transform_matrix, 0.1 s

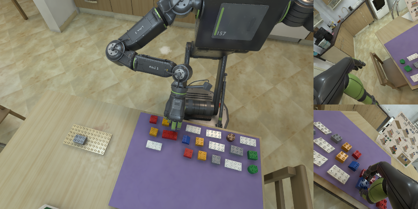R 397 -189 51, 1 -1 -100, 99 -11 1, 25, tips 15 28 124, 24 69 125, 5 68 124, -10 40 60, -21 40 54. L 446 286 304, 0 0 -100, -100 0 0, 96, tips 15 12 123, 21 -106 124, 4 -106 125, -13 -107 122, -28 -104 102. Base. Camera 746 -232 738, -53 -7 -85, -11 99 -1
right matrix: 0.106 0.994 0.006 0.397 0.994 -0.106 -0.011 -0.189 -0.010 0.007 -1.000 0.051; gripper: 0.025; thumb: 0.015 0.028 0.124; index: 0.024 0.069 0.125; middle: 0.005 0.068 0.124; ring: -0.010 0.040 0.060; little: -0.021 0.040 0.054
left matrix: 0.000 -1.000 -0.003 0.446 -1.000 0.000 -0.005 0.286 0.005 0.003 -1.000 0.304; gripper: 0.096; thumb: 0.015 0.012 0.123; index: 0.021 -0.106 0.124; middle: 0.004 -0.106 0.125; ring: -0.013 -0.107 0.122; little: -0.028 -0.104 0.102
base: 0.000 0.000 0.000

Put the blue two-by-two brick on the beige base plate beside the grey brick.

right matrix: 0.106 0.994 0.004 0.406 0.994 -0.106 -0.011 -0.216 -0.010 0.005 -1.000 0.072; gripper: 0.010; thumb: 0.019 0.064 0.108; index: 0.022 0.050 0.119; middle: 0.005 0.050 0.117; ring: -0.010 0.041 0.057; little: -0.021 0.040 0.053
left matrix: 0.000 -1.000 -0.002 0.446 -1.000 0.000 -0.005 0.286 0.005 0.002 -1.000 0.304
